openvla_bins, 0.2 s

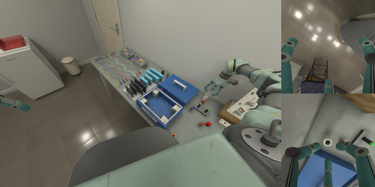R 556 -18 741, 0 63 78, -75 51 -42, 42, tips 0 -29 147, 25 14 147, -25 15 147. L -408 59 248, 0 63 78, 95 -24 20, 142, tips 0 82 147, 71 -41 147, -71 -41 147. Base. Camera 682, 0 -63 -78

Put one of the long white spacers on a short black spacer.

128 138 140 128 128 128 75 128 128 128 128 128 128 128 128 128 128 128 128 128 128 128 255 128 128 128 128 128 128 128 128 128 128 128 128
